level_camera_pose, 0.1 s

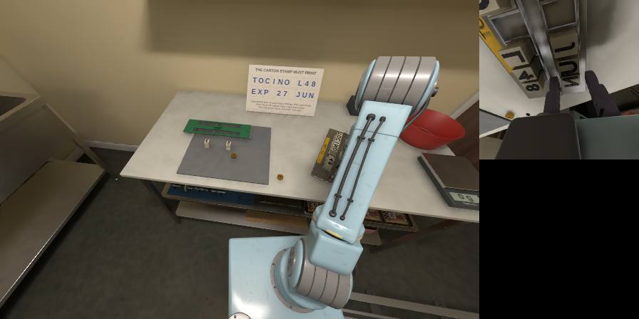R 438 596 446, 0 100 0, 86 0 -51, 37. Base. Camera 1451, 0 78 63, 100 0 0
R610649361500600500586500449037 B500500500

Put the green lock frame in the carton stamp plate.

R607642362500600501586500450044
